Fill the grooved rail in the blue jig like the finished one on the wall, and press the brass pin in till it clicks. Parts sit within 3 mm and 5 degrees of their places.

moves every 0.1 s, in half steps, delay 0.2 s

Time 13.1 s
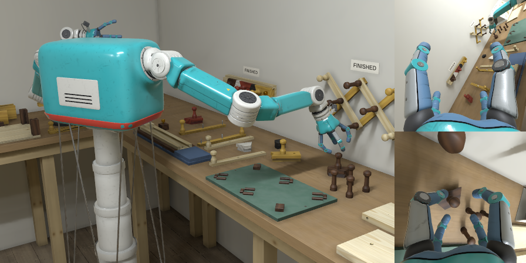C517 R622640664550587505509500400062t500462623i538500623m500538623r462500623e533593623 L405551797598507481481499402126t500573623i573500623m500427623r427500623e319607787

hold
R500498500
hold
R500500500t500504500i496500500m500496500r504500500
R499516502i495500500m500495500r505500500
R501534504t500505500
R501546502t500505500i495500500m500495500r505500500
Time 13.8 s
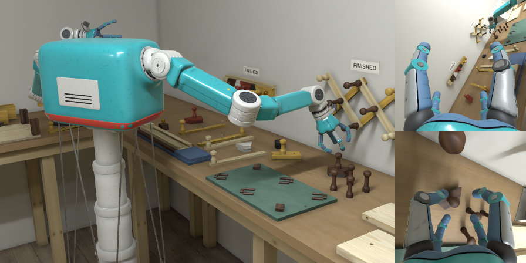C517 R622640664550587505509500400058t500464623i536500623m500536623r464500623e533593624 L405551797598507481481499402126t500573623i573500623m500427623r427500623e319607787

R500550500t500505500i495500500m500495500r505500500
R499548498t500504500i495500500m500495500r505500500e493526515
R499538498t500504500i495500500m500495500r505500500e493524515
R499520498t500504500i495500500m500495500r505500500
Rt500504500i495500500m500495500r505500500
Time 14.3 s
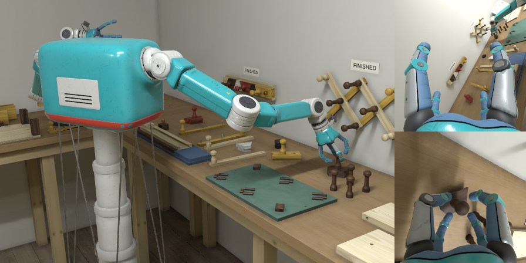C517 R622653665550587505510500400044t500471623i529500623m500529623r471500623e532599628 L405551797598507481481499402126t500573623i573500623m500427623r427500623e319607787

R498498499t500504500i495500500m500495500r505500500
Rt500504500i495500500m500495500r505500500
R500498500t500504500i495500500m500495500r505500500
Rt500504500i495500500m500495500r505500500
Rt500504500i495500500m500495500r505500500
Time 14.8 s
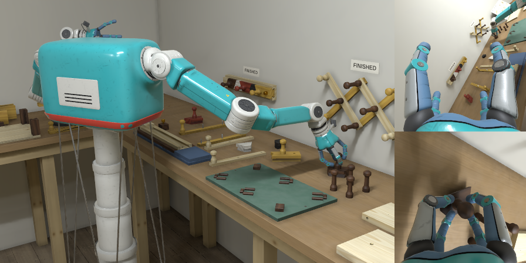C517 R622655664550587505510500400031t500478623i522500623m500522623r478500623e532600628 L405551797598507481481499402126t500573623i573500623m500427623r427500623e319607787

Rt500504500i495500500m500495500r505500500
Rt500504500i499500500m500495500r500500499
Rt500504500m500495500r500500499
Rt500504500i500500499m500495500r499500500
Rt500504500m500495500
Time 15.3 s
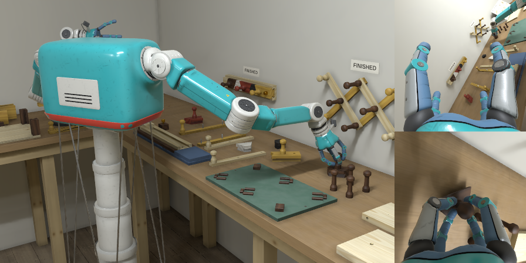C517 R622655665550587505510500400018t500484623i518500624m500515623r482500623e532600628 L405551797598507481481499402126t500573623i573500623m500427623r427500623e319607787

Rt500505500m500494500
Rt500503498i493500498m500494497r506500498
R500494500t500509495i484500493m500486491r515500493
R498474499t500514491i477500488m500478485r521500488
R492452500t500513493i485500492m500481488r518500490
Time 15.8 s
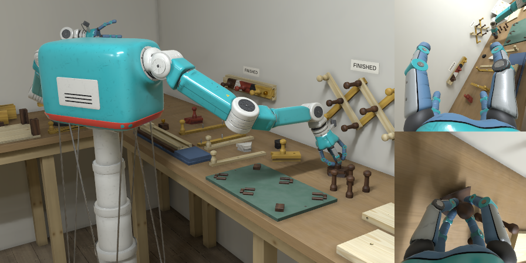C517 R622655665550587505510500400011t500487623i517500623m500512624r482500623e532599628 L405551797598507481481499402126t500573623i573500623m500427623r427500623e319607787

R463446499t500513492i488500493r511500494
R425452505498500501500i488500494r510500495
R403468523497504503500t500514492i487500493m500481488r511500494e466504454
R398482547498510506500t500515491i485500492m500479486r513500493e475518480
R401492564500512508500e489522503
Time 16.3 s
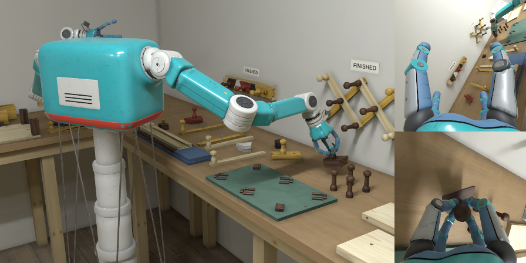C517 R611644665549587504509499400009t500487623i512500621m500510623r488500620e527596617 L405551797598507481481499402126t500573623i573500623m500427623r427500623e319607787

R405494572498512508500e499524518
R408496577498514508500e506528535
R411496582498516508500t500513492i489499494m500482489r510499495e520516546
R414496585498516508500t500511493i492499496m500485491r507499497e538486547
R415496583500518508500t500512493i491499495m500484490r508499496e550468550
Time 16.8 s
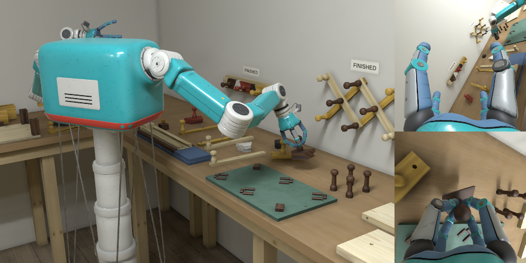C517 R584642684544590497497499400009t500487623i512500621m500510622r488500620e527602623 L405551797598507481481499402126t500573623i573500623m500427623r427500623e319607787

R413496580500518508500t500514492i489499494m500482489r510499495e551466559
R410496577500518508500t500515491i487499493m500480487r512499494e546472570
R407496572500520506500t500516490i486499492m500479486r513499493e540478577
R402498569501520504500i486499492r513499493e532484583
R397498563503518505500i486499492r513499493e525488583
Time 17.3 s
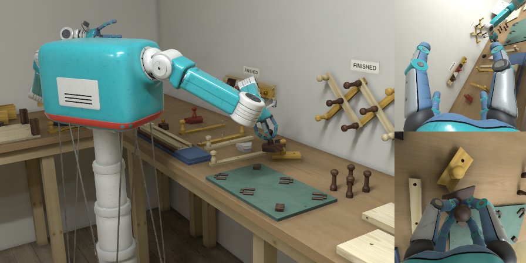C517 R560642706537593490481497402009t500487622i512500621m500510622r488500620e540594641 L405551797598507481481499402126t500573623i573500623m500427623r427500623e319607787

R393498556503518505500e518490585
R389498544503518505500i486499492r513499493e512492585
R388498533503516503500i486499492r513499493e506490583
R382498519504516501500t500514492i490498495m500482488r509499495e502490582
R381498508504516501500t500515491i488498494m500480487r511498494e498490583
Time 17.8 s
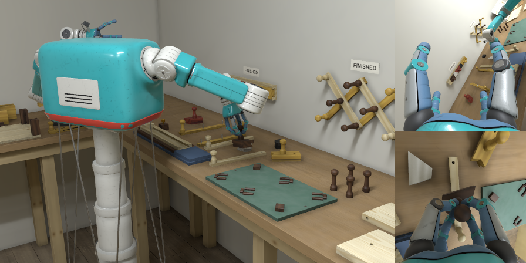C517 R530642720531594486466497406009t500487622i512500621m500510622r488500620e544592664 L405551797598507481481499402126t500573623i573500623m500427623r427500623e319607787

R380500502504514501500t500514492i490498495m500482488r509498495e490490589
R380502502502512501500t500515490i487498493m500480486r511498494e483490599
R393504508502512501500t500514492i490498495m500482489r509498496e474490601
R408506514502510501500t500516490i488498493m500480486r511498494e472488594
R437508516i487498493m500479486r512498493e474486572
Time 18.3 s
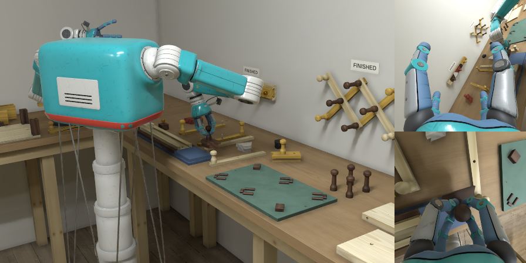C517 R498642722529595485455499411009t500487622i512500621m500510622r488500620e541589689 L405551797598507481481499402126t500573623i573500623m500427623r427500623e319607787

R464506514t500514492i490498495m500482489r509498496e481484549
R483502509t500512493i494498497m500485491r506498497e492486527
R492500506i494498497r506498497e497486516
Ri493498497r506498497e500490506
R500498500502500501500i493497497r506498497
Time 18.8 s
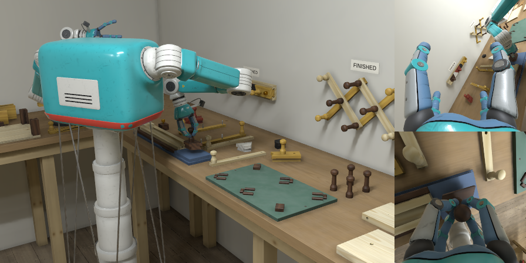C517 R486644725528595484452500412009t500487622i513500621m500510622r488500621e536585702 L405551797598507481481499402126t500573623i573500623m500427623r427500623e319607787

Ri493497497r506497497
Ri493497497r506497498
Ri493497497r506497498
R499504498506498502500i493497497r506497497e506496495
R499512496511496503500i493497497r506497497e509492490
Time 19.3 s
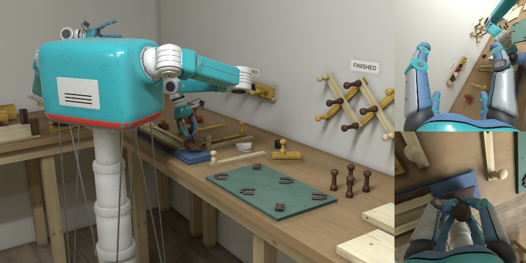C517 R486645726528595485452500412009t500487622i513500622m500510622r487500621e536584702 L405551797598507481481499402126t500573623i573500623m500427623r427500623e319607787

R501514496515494505500t500513493i493497497r506497497e510492486
R499514496513494506500i493497497r506497497e510492486
R496510501507496504500i493497496r506497497
R493504508i493497496r506497497
R489502516t500513492i493497497r506497497
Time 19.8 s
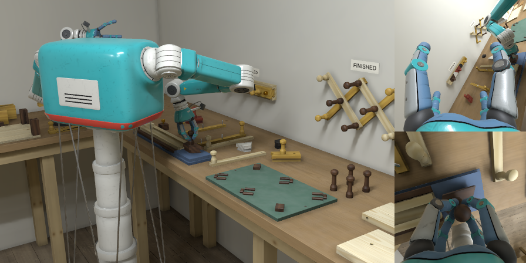C517 R486648725524597495455507411010t500487622i513500622m500510622r488500621e539583700 L405551797598507481481499402126t500573623i573500623m500427623r427500623e319607787

R485500523t500514492i493497497m500484490r507497497
R478500533t500515490i490497495m500482488r509497495
R472500546t500516489i488497493m501480486r511497494
R463500562499500498500t500517489i487496493m501479486r512497494
R455498572495500496500t500516490i488496493r511497494
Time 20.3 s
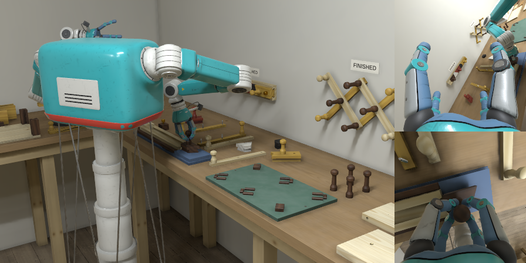C517 R482649731524597496456507411009t500487622i513500621m500510622r488500620e534584706 L405551797598507481481499402126t500573623i573500623m500427623r427500623e319607787

R450498577493500496500i488496494r511497494
R450500577493500496500t500514492i491496496m501482489r508497496
R450498575t500513493i493497497m501485491r506497498
R453498574t500515491i490496495m501482489r508496496
R453500572499500502500t500517489i488496493m501480487r510496495
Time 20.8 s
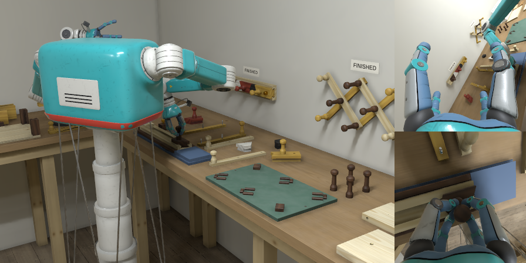C517 R470649751528596491456504410009t500487622i513500622m500510622r488500620e517585723 L405551797598507481481499402126t500573623i573500623m500427623r427500623e319607787

R456500564i487496493m501479486r511496494
R471498539t500517490i487496493r511496495
Ri487496493m501479486r510496495
Ri486496492m501479486r509496495
Ri486496492m501479486r509496495
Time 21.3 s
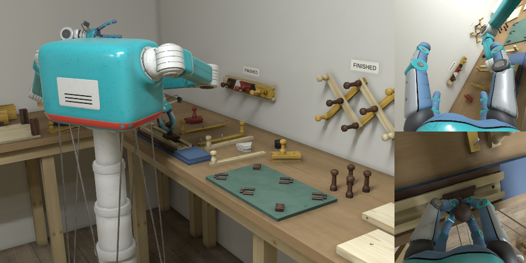C517 R461649766528595490456503410009t500488622i513500622m500510622r489500620e506585731 L405551797598507481481499402126t500573623i573500623m500427623r427500623e319607787

Rt500513492i489497494m501484490r507497496
Rt500504498i496499498m500494497r502499499
R496498501t500499500i501500500m500501500r499500500
R498496501t500498500i502500500m500502500r498500500
R500496500t500497500i502500500m500503500r496500501
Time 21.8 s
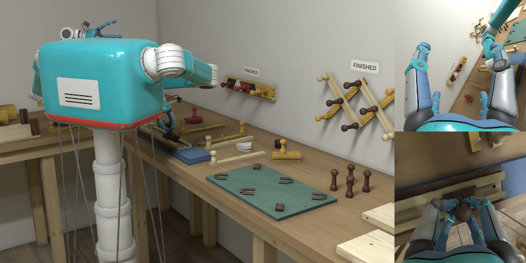C517 R461649766528596490456504410011t500487622i514500622m500511622r489500620e506585731 L405551797598507481481499402126t500573623i573500623m500427623r427500623e319607787

R502496499t500496500i503500500m500504500r495500501
R503492497t500487500i512500500m500515500r486500502
R501472498t500480501i520500501m500523501r477500503e505478506
R500446500t500481501i520500501m500523501r479500502e509450513
R506422502504504499500r485500500e517434512
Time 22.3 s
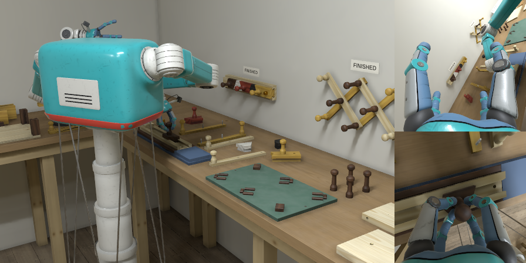C517 R461648766527596490456503410030t500477623i523500623m500520622r479500622e506583731 L405551797598507481481499402126t500573623i573500623m500427623r427500623e319607787

R519412506509508498500t500494500r492500500e528422504
R556432521515512498500e548432485
R594462535523518499500
R613482540530524498500
R616486543532526499500
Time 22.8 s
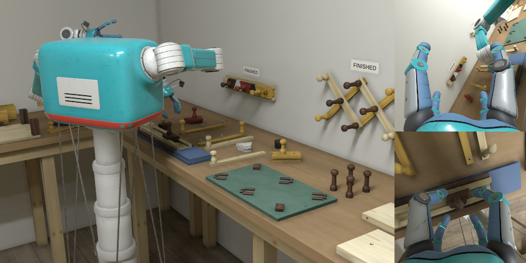C517 R470630769528596497450512414065t500460623i539500623m500539623r461500623e517566729 L405551797598507481481499402126t500573623i573500623m500427623r427500623e319607787

R615488543533524502500
R611490540531524501500
R604490537527520502500
R588492533520514502500
R566492524513508500500
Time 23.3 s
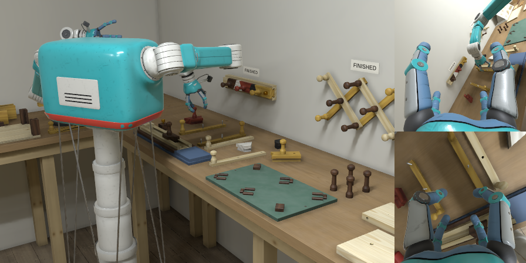C517 R501627782529594518432533435066t500460623i539500623m500539623r461500623e532564715 L405551797598507481481499402126t500573623i573500623m500427623r427500623e319607787

R540494514506504500500
R519496508
R510496503
hold
hold
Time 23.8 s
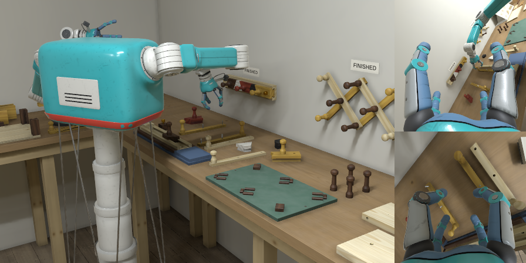C517 R514626787529593524428537441066t500460623i539500623m500539623r460500623e535564712 L405551797598507481481499402126t500573623i573500623m500427623r427500623e319607787

R499498498
hold
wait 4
R499498498
hold
hold
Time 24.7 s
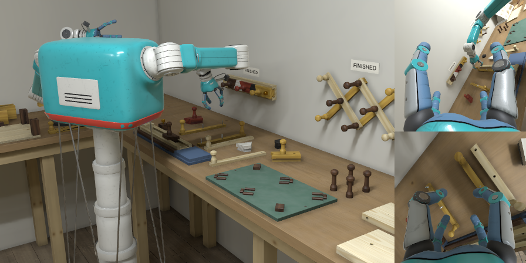C517 R514626787529593524428538441066t500460623i539500623m500539623r460500623e535564712 L405551797598507481481499402126t500573623i573500623m500427623r427500623e319607787

hold
B500500496
B500500485
B500500468
R501496496 B500499452
R501496496 L503498497 B500498442
R502498499 B500496435
